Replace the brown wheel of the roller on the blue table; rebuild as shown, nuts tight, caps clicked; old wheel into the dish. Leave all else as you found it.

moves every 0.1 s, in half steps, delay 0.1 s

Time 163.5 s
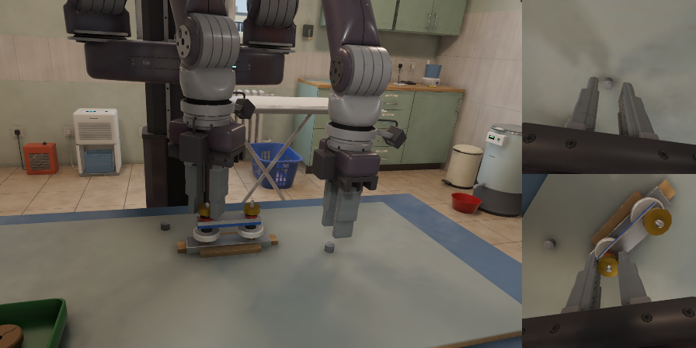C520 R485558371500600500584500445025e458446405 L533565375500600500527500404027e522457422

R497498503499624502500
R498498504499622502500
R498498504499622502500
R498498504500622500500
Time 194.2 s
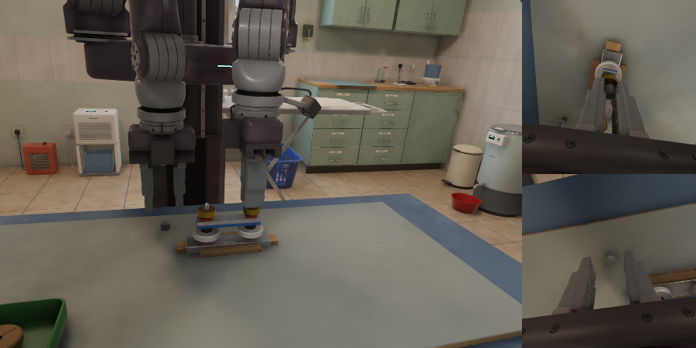C520 R465564385500600500597500526037e451442407 L501556376500600500528500404014e503448424

hold
R502516494500498500497 L501502503
R505534489 L501508503
R504540491498500499497 L499510502
R502532496 L499508502
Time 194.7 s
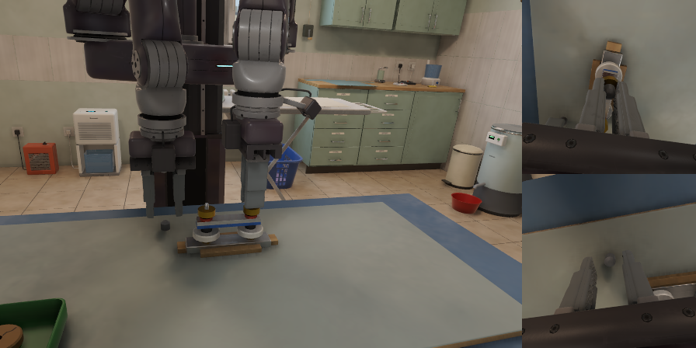C520 R466569384500600501596500527030e452448404 L501557376500600500528500404014e503448424

R500518500499500497496 L499510502
L499512502
R500498500500500500500
hold
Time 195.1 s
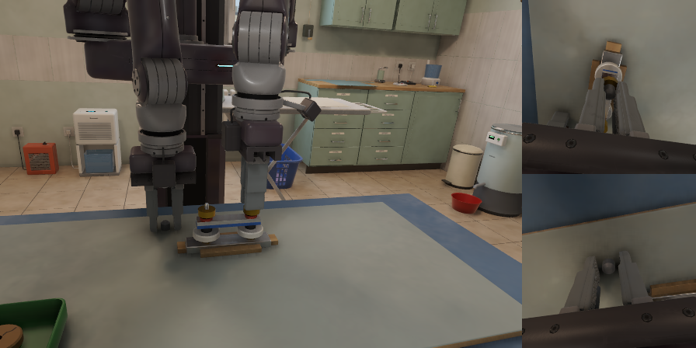C520 R466573383501600500596499527026e452450404 L501557376500600500528500404015e503449423

hold
hold
L499504502
L499498502
L499496502
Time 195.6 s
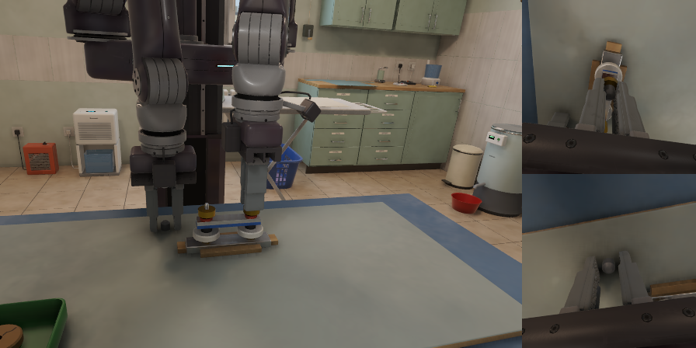C520 R466573383500600500596500527026e453450404 L501557376500600500528500404014e503449423

L499494502
hold
L498498504
hold
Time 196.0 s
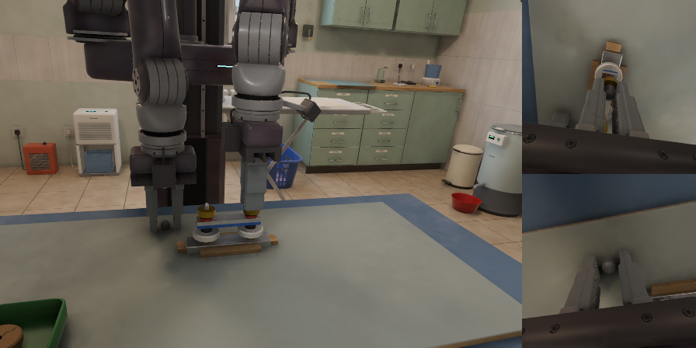C520 R466573383500600500596500527026e453450404 L501557376500600500528500404014e503448423

L499498502
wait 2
R499500502500500500474 L499498502500500500540
L499498502500500500540
L499498502500500500531
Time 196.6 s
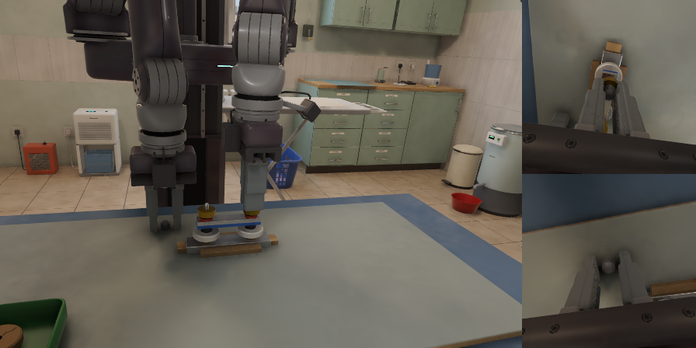C520 R466573383500600500596500527013e453450404 L500557376500600500528500404044e503448423

hold
hold
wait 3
L507490505
L519474510
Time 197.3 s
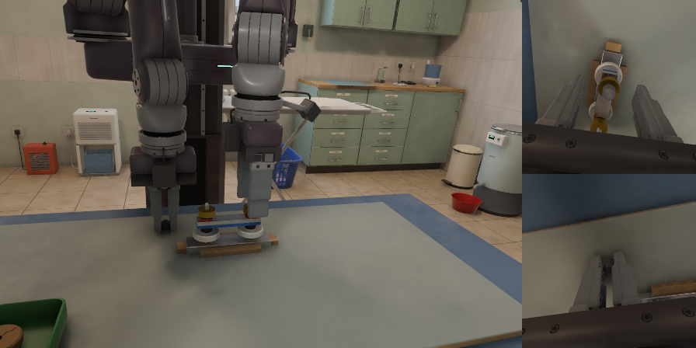C520 R466573383500600500596500527014e453450404 L501557376500600500528500404060e503448424

R502484501 L545468521
R505458498 L577476535
R521432487 L599484544500502500500
R540418472 L605486545
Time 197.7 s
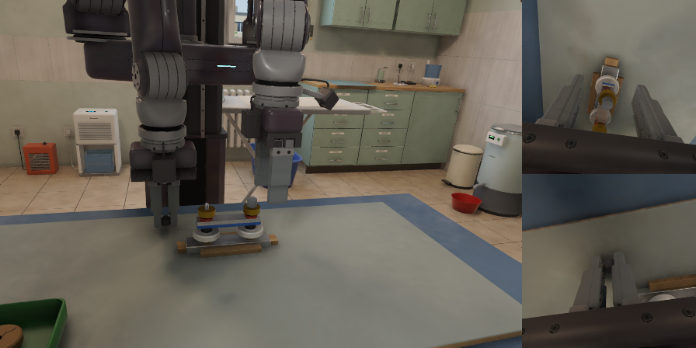C520 R467567383501600500596499527014e452444406 L512552381500600500528500404060e511442428

R560418456 L607488545
R574428444 L606488543
R570452447e515498495 L591490537e547496527
R552484464e522520490 L568492529501502498500
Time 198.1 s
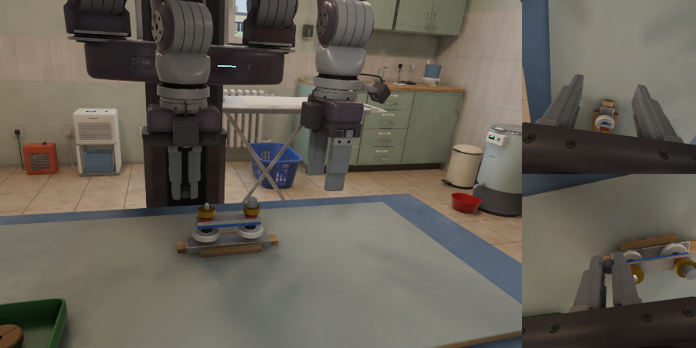C520 R480552373500600500596500527014e455440407 L534550389499600499527500404060e522439434

R528504479e515524491 L542494520
R510504491 L517496512
hold
L497496501
